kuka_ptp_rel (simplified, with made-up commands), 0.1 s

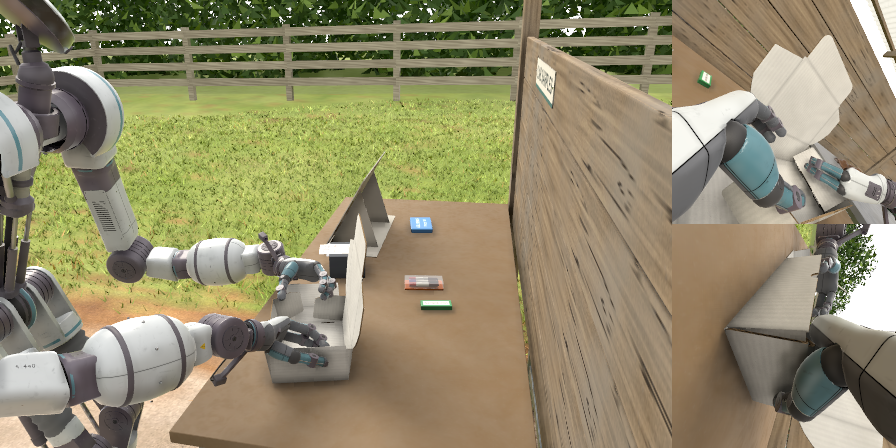R joints 49 51 -63 107 38 -13 -55, 688 -109 58, 86 10 -50, -11 99 2, 27, tips 18 33 153, 27 86 154, 6 76 152. L joints 14 15 1 100 96 -49 -2, 614 117 94, 7 -98 -17, -99 -4 -14, 87, tips 22 -5 153, 30 -111 155, 7 -112 154. Torso joints 518. Base. Camera 865 -1165 758, -11 93 -34, 99 11 -3

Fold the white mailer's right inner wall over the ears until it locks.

R: PTP_REL {A1 0.49, A2 0.05, A3 -0.28, A4 -0.13, A5 0.36, A6 0.15, A7 -0.15}
R: GRIP(11.4)
L: PTP_REL {A1 -0.13, A2 0.03, A3 0.03, A4 0.36, A5 -0.06, A6 0.06, A7 0.11}
